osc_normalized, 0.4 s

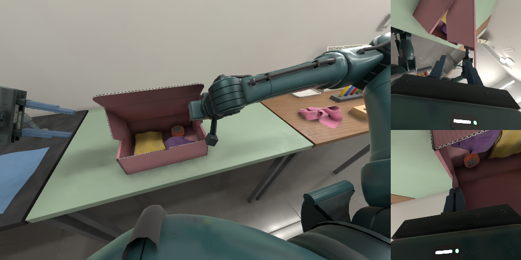R 463 -144 967, 71 0 -70, 3 100 3, 2. L 428 208 1039, 8 -87 -48, 51 -38 77, 46. Base. Head -16 42. Camera 109 -23 1235, 72 -20 -67, -27 -96 0

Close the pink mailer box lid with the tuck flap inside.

[0.000, 0.000, 0.000, 0.000, 0.000, 0.000, 0.94, 0.050, -0.237, 0.231, -0.660, 0.463, 0.025, 0.17, 0.000, 0.000, 0.000, 0.000, 0.000]
